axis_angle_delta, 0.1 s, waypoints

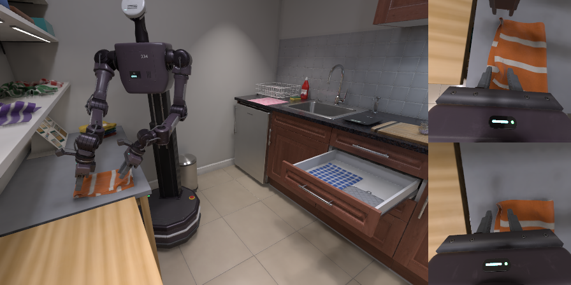R 612 -149 851, 13 -38 -92, -83 -54 11, 34. L 516 -5 853, 28 -57 -77, -84 -54 10, 34. Base. Camera 1308 507 1356, -92 -8 -39, -8 100 -2

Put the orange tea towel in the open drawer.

right position: -0.3 -0.4 -1.7; rotation: 0.59 0.79 -0.18 5.5; gripper: 5.2
left position: 0.8 -0.4 -1.7; rotation: 0.59 0.79 -0.18 5.5; gripper: 5.2
base: 0.0 0.0 0.0
